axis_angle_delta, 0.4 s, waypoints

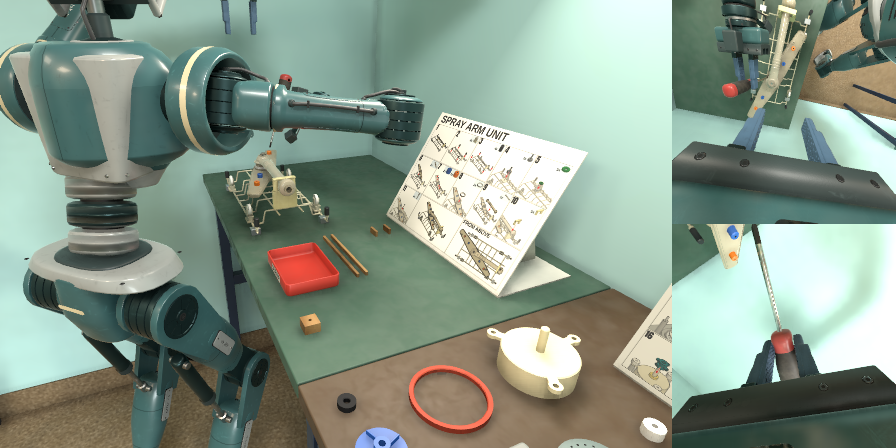R 489 -101 269, 58 81 -9, -76 57 32, 27. L 416 -39 458, -1 1 -100, -70 71 1, 52. Base. Camera -594 -688 466, 85 33 -42, 36 -93 0

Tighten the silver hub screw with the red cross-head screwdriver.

right position: -1.7 2.8 0.9; rotation: -0.19 -0.57 0.80 17.9; gripper: 0.0
left position: 2.7 -0.5 -1.5; rotation: 0.01 -0.02 1.00 17.3
base: 0.0 0.0 0.0
